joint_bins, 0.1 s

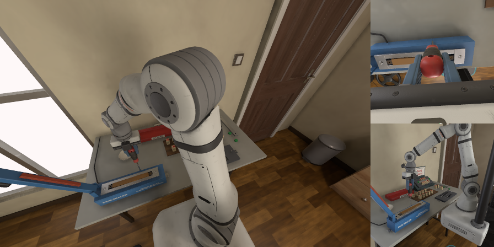R joints -35 12 116 0 50 34, 419 250 213, 1 0 -100, 1 -100 0, 31. Torso joints 486. Base. Camera 3 123 724, 70 -24 -67, -33 -94 0

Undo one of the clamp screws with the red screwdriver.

127 125 128 128 131 129 0 128 128 128 128
